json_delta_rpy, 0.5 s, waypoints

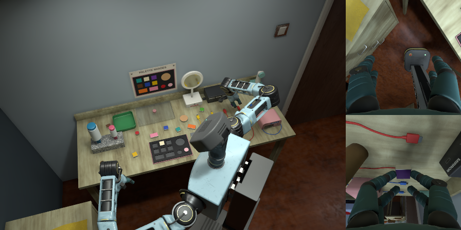R 198 -666 89, -24 -32 -92, 79 -62 1, 26, tips 19 -21 131, 19 21 131, -19 16 130, -19 -15 130. L 406 240 248, 0 0 -100, 0 -100 0, 112, tips 19 66 131, 19 -66 131, -19 -66 131, -19 66 131. Base. Camera -125 524 1440, 36 -52 -78, -85 -52 -5

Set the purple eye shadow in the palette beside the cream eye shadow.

{"right": {"position": {"x": 75.0, "y": 127.2, "z": 0.0}, "rotation": {"roll": 0.6, "pitch": 0.0, "yaw": -2.2}, "grip": 0.11, "thumb": {"thumb_x": 0.0, "thumb_y": 1.9, "thumb_z": 0.1}, "index": {"index_x": 0.0, "index_y": -3.1, "index_z": -0.9}, "middle": {"middle_x": 0.0, "middle_y": 2.7, "middle_z": 0.8}, "ring": {"ring_x": 0.0, "ring_y": -3.1, "ring_z": 0.8}}, "left": {"position": {"x": -0.3, "y": 0.5, "z": 0.0}, "rotation": {"roll": -0.1, "pitch": 0.0, "yaw": 0.0}}, "base": {"forward": 0.0, "left": 0.2, "turn_left": 0.0}}
